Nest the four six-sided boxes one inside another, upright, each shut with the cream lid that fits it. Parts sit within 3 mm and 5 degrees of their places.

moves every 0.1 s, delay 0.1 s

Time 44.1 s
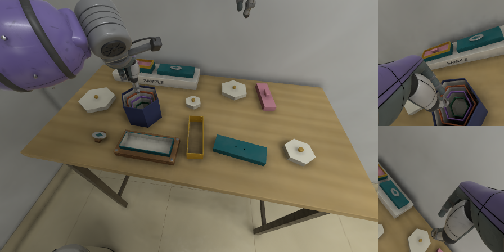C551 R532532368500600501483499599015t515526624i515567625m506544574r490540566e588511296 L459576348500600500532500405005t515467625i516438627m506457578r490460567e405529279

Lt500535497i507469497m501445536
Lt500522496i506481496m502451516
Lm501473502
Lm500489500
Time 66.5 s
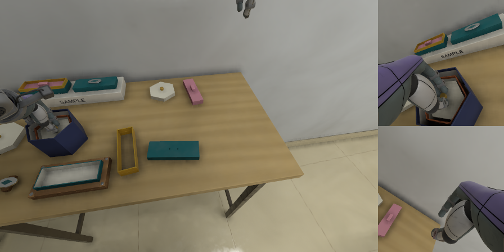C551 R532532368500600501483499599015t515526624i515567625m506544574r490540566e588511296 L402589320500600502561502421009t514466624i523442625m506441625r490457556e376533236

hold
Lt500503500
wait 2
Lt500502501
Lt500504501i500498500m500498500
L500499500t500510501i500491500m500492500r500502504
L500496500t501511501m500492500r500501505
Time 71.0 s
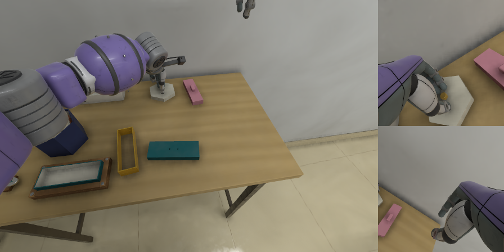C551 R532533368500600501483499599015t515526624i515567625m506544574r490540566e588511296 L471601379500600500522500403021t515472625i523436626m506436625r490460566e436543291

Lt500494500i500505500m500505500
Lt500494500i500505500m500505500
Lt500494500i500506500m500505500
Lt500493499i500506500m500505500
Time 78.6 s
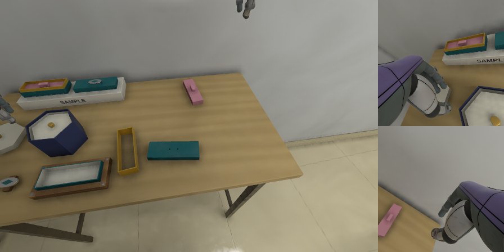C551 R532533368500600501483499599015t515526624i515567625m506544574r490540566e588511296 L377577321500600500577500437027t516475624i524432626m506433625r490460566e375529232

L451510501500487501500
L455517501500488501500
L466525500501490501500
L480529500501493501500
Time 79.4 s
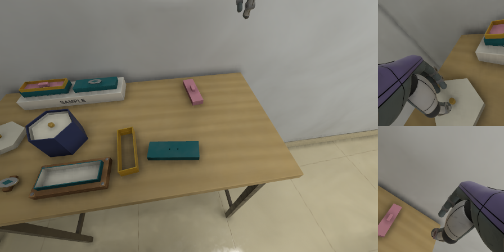C551 R532533368500600501483499599015t515526624i515567625m506544574r490540566e588511296 L351592321500600500591500458027t516475624i524432626m506433625r490460566e376534235

hold
hold
L500509501e500499502
L500517501e501501504
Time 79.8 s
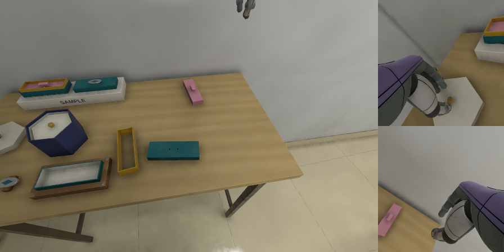C551 R532533368500600501483499599015t515526624i515567625m506544574r490540566e588511296 L351593321500600500591500458027t516475624i524432626m506433625r490460566e376534235

L500519501
L500515501
L501510500
L501503500
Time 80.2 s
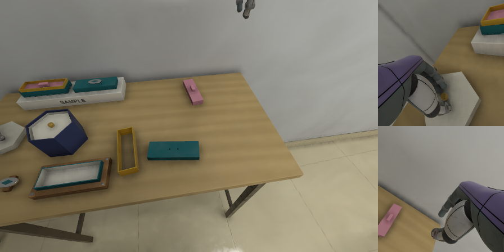C551 R532533368500600501483499599015t515526624i515567625m506544574r490540566e588511296 L351601321500600500591500458027t516475624i524432626m506433625r490460566e377535236

hold
Lt499500500
Lt499497500i500503500m500503500
Lt500495500i500505500m500505500
Li500506500m500505500
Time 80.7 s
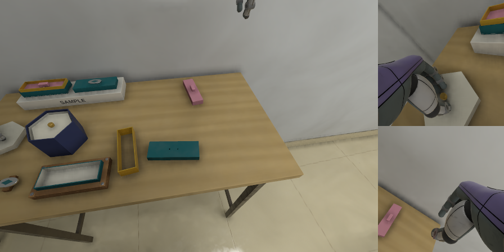C551 R532533368500600501483499599015t515526624i515567625m506544574r490540566e588511296 L351601321500600500591500458027t515474624i524432626m506433625r490460566e377535236

Lt500494500i500506500m500505500
Lt500495500i500506500m500505500
Lt500495500i500506500m500505500
Lt500494500i500506500m500505500
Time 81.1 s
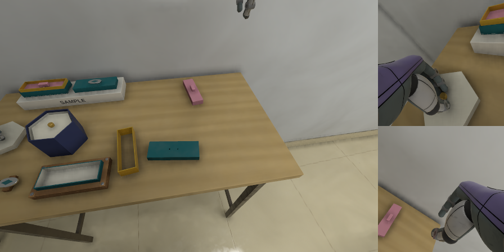C551 R532533368500600501483499599015t515526624i515567625m506544574r490540566e588511296 L351601321500600500591500458015t515470625i524439626m506440626r490460566e377535236

Lt500494500i500506500m500501500
Lt500493499i500502499
Lt500497499i499503499m500502499
Lt501493498i499505498m500505498
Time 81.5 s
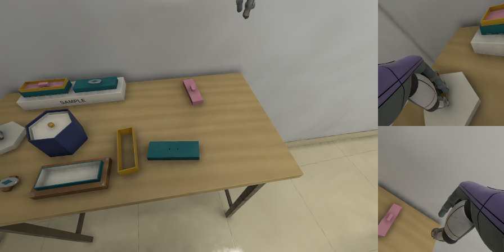C551 R532533368500600501483499599015t515526624i515567625m506544574r490540566e588511296 L351600321500600500591500458007t515465625i524444626m506442626r490460566e377535236

Lt501489496i498508498m500508497r500500497
L500501500t502485495i498510497m500508497
L500495500r500500497
L500486500t502485495r500500497
L500472500
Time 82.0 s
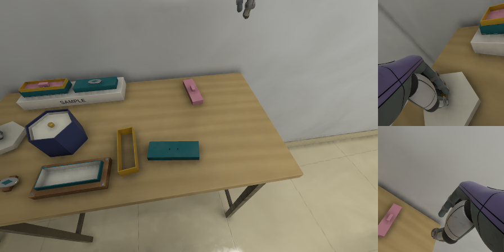C551 R532533368500600501483499599015t515526624i515567625m506544574r490540566e588511296 L351600321500600500591500458004t515464625i524446626m506444625r490460563e377535236

L501462500r500500497
L507455500500503500500
L515454499500506500500r500499497
L530463499500510500500
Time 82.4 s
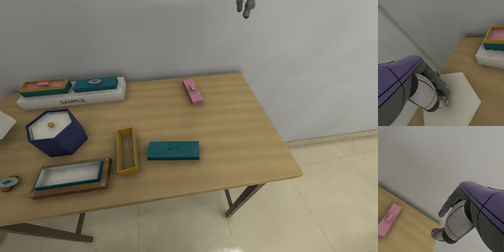C551 R532533368500600501483499599015t515526624i515567625m506544574r490540566e588511296 L352585321500600500590500457004t515464625i524446626m507444626r490460559e376531234

L545475500500513500500
L553488500499515500500r500499498e499494497
L555494500499516500500
L556498499500516499500
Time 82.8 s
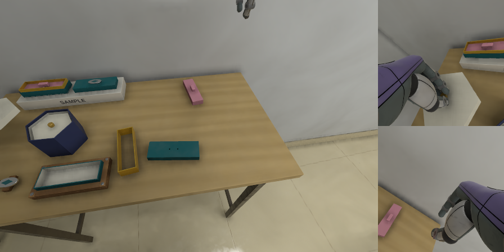C551 R532533368500600501483499599015t515526624i515567625m506544574r490540566e588511296 L368574321500600500582501442004t515464624i524446626m507444626r490458557e375528231

L555501499500515499500
L552503499500513499500
L544503500499511500500
L533505500499508500500
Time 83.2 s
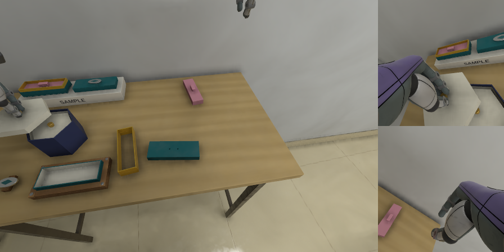C551 R532532368500600501483499599015t515526624i515567625m506544574r490540566e588511296 L391573320500600500567501426004t515464624i524446626m507444626r490458556e375528233

L521506500500504499500
L510504500500502499500
L503501500
hold
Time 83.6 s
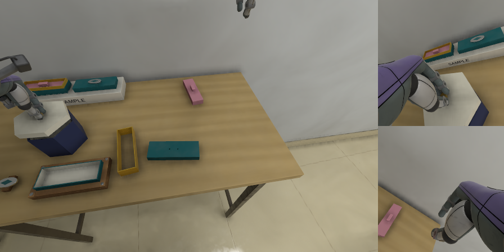C551 R532532368500600501483499599015t515526624i515567625m506544574r490540566e588511296 L402575320500600500561500421004t515464624i524446626m507444626r490458556e376529236

hold
L500502500502498500500
L500504499503497501500e500498499
L500505499503498501500
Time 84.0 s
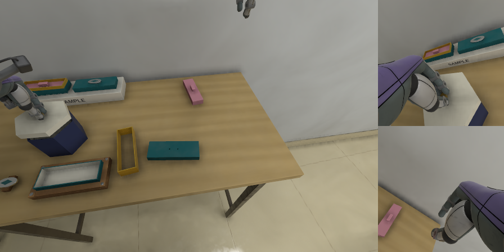C551 R532532368500600501483499599015t515526624i515567625m506544574r490540566e588511296 L402576320500600501562501422004t515464624i524446626m507444626r490458556e376529236

L500504500
L500505500
L500504500
L500506500
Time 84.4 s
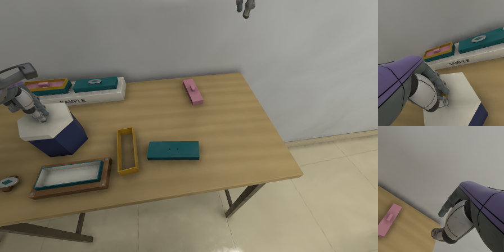C551 R532533368500600501483499599015t515526624i515567625m506544574r490540566e588511296 L402578320499600504563503423004t515464624i524446626m507444626r490458556e376529235

L500508500
L500510500
L500510500
L500507500
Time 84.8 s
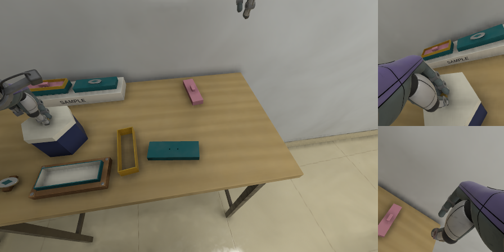C551 R532533368500600501483499599015t515526624i515567625m506544574r490540566e588511296 L402582320499600503563503422004t515464624i524446626m507444626r490458556e376530236

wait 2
Lt501492497i499504498m500504498
L500501500t500501500i500501500m500501500
Li500499500m500499500
Lt500502500i500498500m500498500
Lt500502500i500498500m500497500
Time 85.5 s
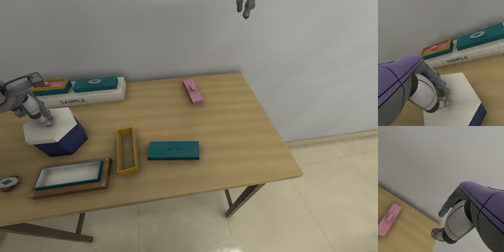C551 R532533368500600501483499599015t515526624i515567625m506544574r490540566e588511296 L402582320499600504563503423006t515465624i525445626m507443626r490458556e376531236

Lt500503500i500497500m500497500
Lt500509500i499489499m500492499r500501504
Lt500516500i499488499m500488499r500501505
Lt500524500i499485500m500484500r500500506
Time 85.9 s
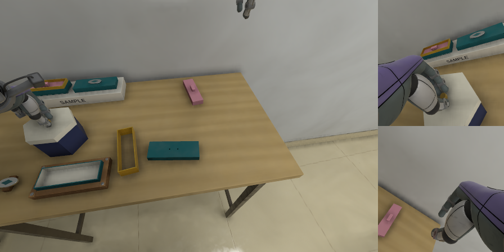C551 R532533368500600501483499599015t515526624i515567625m506544574r490540566e588511296 L402582320499600503563503423016t515469624i524438626m507437625r490459558e376531236

Lt500523499i500488500r500501506
Lt500518498r500501505
Lt500511499
L500500500t500505500
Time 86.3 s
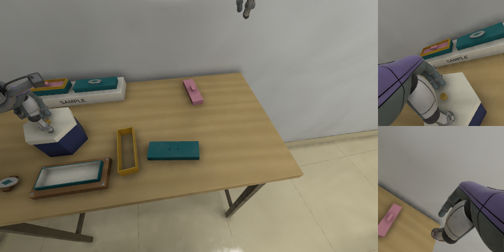C551 R532533368500600501483499599015t515526624i515567625m506544574r490540566e588511296 L402582320499600503563503423054t515493623i524424625m507423626r490460565e376531236

L500499500t500503501
L500494500t500493501
L500487500t500497501i500501500m500501500
L500476496t500491501i499503500m500504499r500500499
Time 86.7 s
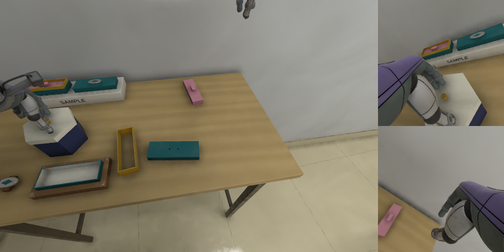C551 R532533368500600501483499599015t515526624i515567625m506544574r490540566e588511296 L402581320499600503563503422055t515493624i524423625m507423626r490460566e376531236

L502466488t500497500i499500500m499500500r500500501
L503459479t500494500i500499500m500499500
L505455470t500495500r500500501
L506457467i500501500m500501500
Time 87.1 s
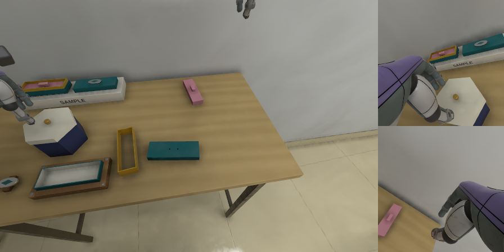C551 R532533368500600501483499599015t515526624i515567625m506544574r490540566e588511296 L403566314499600504563504423048t515487624i523424625m506424625r490460566e375527232

L505460467t500491499i500504499m500504499r500500497
L504467472t500498500i500501500m499500500r500500499
L503476480i500498500m500498500
L503484488r500500502
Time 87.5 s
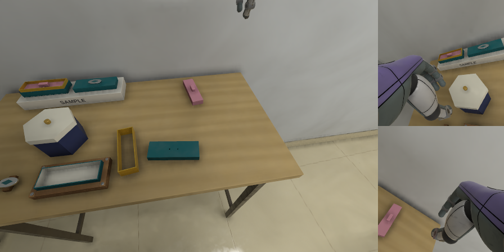C551 R532533368500600501483499599015t515526624i515567625m506544574r490540566e588511296 L405551301499600504563504423040t515481624i524426625m506425625r490460565e374524224

L501493495r500500501
Lt500501500
hold
hold
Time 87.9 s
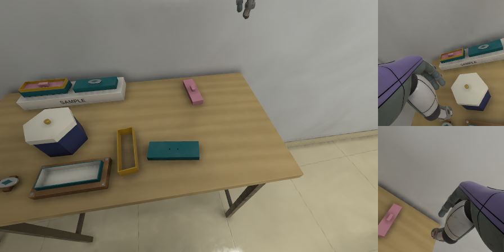C551 R532533368500600501483499599015t515526624i515567625m506544574r490540566e588511296 L405548299499600504563503422044t515483624i524423625m506423625r490460566e374523223

hold
hold
hold
hold
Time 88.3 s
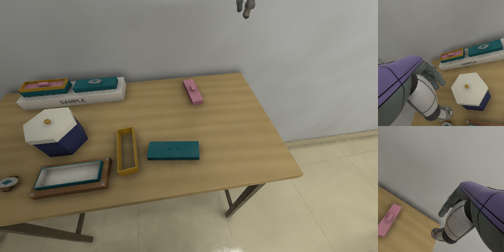C551 R532533368500600501483499599015t515526624i515567625m506544574r490540566e588511296 L405548299499600503563503422045t515483624i524423625m506423625r490460566e374523223

hold
hold
hold
hold
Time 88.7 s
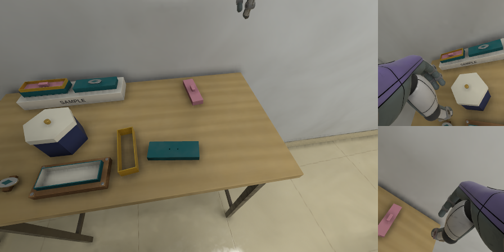C551 R532533368500600501483499599015t515526624i515567625m506544574r490540566e588511296 L405548299499600503563503422045t515483624i524423625m506423625r490460566e374523223

done
